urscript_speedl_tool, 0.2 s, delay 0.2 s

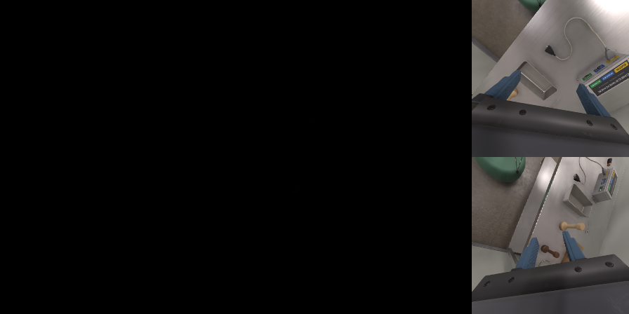R -14 128 457, -45 79 40, -42 -59 69, 48. L -415 116 741, 0 100 0, -44 0 90, 110. Camera 396, -1 38 93, 100 4 0

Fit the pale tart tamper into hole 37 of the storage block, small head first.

speedl(in_tool([-0.036, 0.142, 0.195, -1.23, -0.04, 0.74]), a=5) # right
rq_move(145) # right
speedl(in_tool([0.000, 0.001, 0.000, 0.00, 0.00, 0.00]), a=5) # left
rq_move(0) # left
